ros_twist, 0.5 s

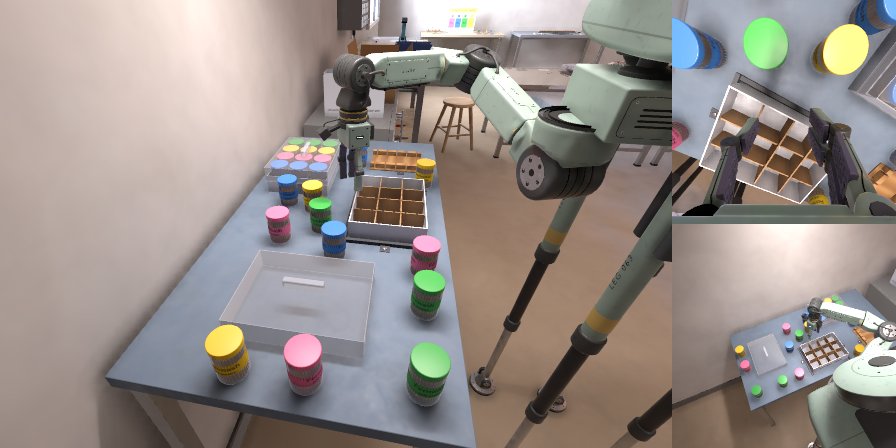R 643 -78 122, 0 0 -100, 50 -86 0, 63. Base. Camera 526 656 506, 18 -80 -58, -98 -21 -1

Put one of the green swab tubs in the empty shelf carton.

twist: {linear: {x: 0.115, y: 0.109, z: -0.003}, angular: {x: -0.01, y: 0.00, z: 0.47}}
gripper: {position: 0.066}
cmd_vel: {linear: {x: 0.000, y: 0.000}, angular: {z: 0.000}}
